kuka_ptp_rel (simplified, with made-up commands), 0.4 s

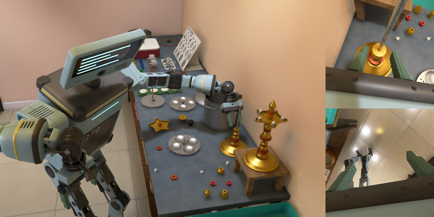R joints 16 122 20 118 124 -85 35, 373 -374 383, 0 0 -100, 0 -100 0, 110. L joints 65 68 -37 56 -63 69 -75, 555 575 158, 52 -51 -69, -71 -71 -1, 48. Torso joints 436. Base. Camera 988 -841 1169, -45 71 -54, 84 54 0

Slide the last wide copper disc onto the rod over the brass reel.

R: PTP_REL {A1 -0.09, A2 0.03, A3 0.02, A4 -0.07, A5 0.00, A6 0.03, A7 -0.04}
L: PTP_REL {A1 -9.69, A2 13.83, A3 3.72, A4 11.32, A5 10.97, A6 -1.02, A7 0.96}
